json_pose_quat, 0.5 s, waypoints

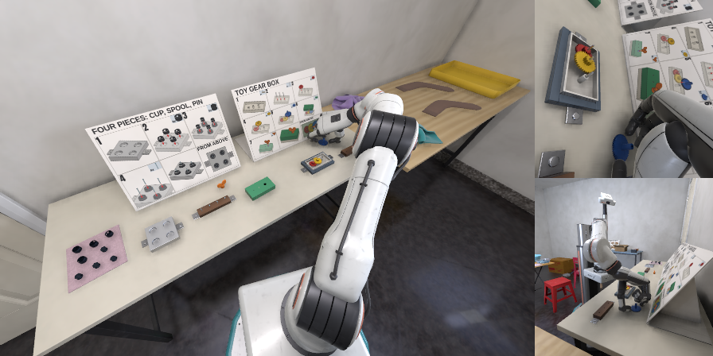R 702 -322 2, 35 -12 -93, 34 94 0, 27, tips 23 32 155, 24 100 156, 9 62 105, -14 57 93, -30 55 85. Base. Head -15 49. Camera 18 135 622, 64 -17 -75, -25 -97 0
{"arm": {"position": [0.702, -0.322, 0.002], "rotation": [0.185, 0.170, 0.967, -0.030], "gripper": 0.027, "thumb": [0.023, 0.032, 0.155], "index": [0.024, 0.100, 0.156], "middle": [0.009, 0.062, 0.105], "ring": [-0.014, 0.057, 0.093], "little": [-0.030, 0.055, 0.085]}, "base": [0.000, 0.000, 0.000], "head": [-0.254, 0.850]}

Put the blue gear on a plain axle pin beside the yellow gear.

{"arm": {"position": [0.701, -0.321, -0.002], "rotation": [0.186, 0.170, 0.967, -0.031], "gripper": 0.019, "thumb": [0.024, 0.039, 0.154], "index": [0.023, 0.096, 0.156], "little": [-0.030, 0.056, 0.085]}}
